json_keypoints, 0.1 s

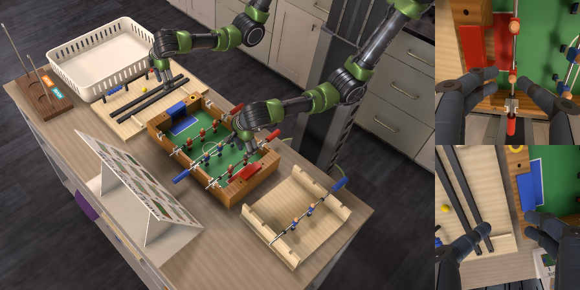R 566 -387 1056, 0 3 -100, 13 99 3, 43, tips 0 -30 145, 12 30 146, -12 29 147. L 531 28 989, -5 12 -99, -8 -99 -11, 24, tips 0 21 146, 12 -20 147, -12 -20 146. Base. Camera 1171 553 2056, -43 -45 -78, -73 68 1
{"right": {"points": [565.5, -390.4, 1176.3, 562.0, -417.8, 1055.4, 570.2, -355.7, 1057.3], "thumb": [0.0, -30.3, 145.0], "index": [11.5, 29.6, 146.5], "middle": [-11.5, 29.4, 146.5]}, "left": {"points": [536.4, 13.6, 1108.2, 529.2, 5.9, 986.7, 532.7, 49.1, 991.6], "thumb": [0.0, 21.0, 145.8], "index": [11.5, -19.6, 146.9], "middle": [-11.5, -19.8, 146.2]}, "base": [0.0, 0.0, 0.000]}

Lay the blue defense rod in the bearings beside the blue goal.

{"right": {"points": [565.6, -390.1, 1176.4, 562.0, -417.9, 1055.5, 570.3, -355.4, 1057.4], "thumb": [0.0, -29.6, 144.9], "index": [11.5, 29.2, 146.4], "middle": [-11.5, 29.1, 146.4]}, "left": {"points": [527.0, 94.0, 1104.6, 520.6, 86.5, 983.0, 524.8, 129.7, 988.0], "index": [11.5, -19.9, 146.4], "middle": [-11.5, -19.6, 146.5]}, "base": [-0.1, 0.0, 0.000]}
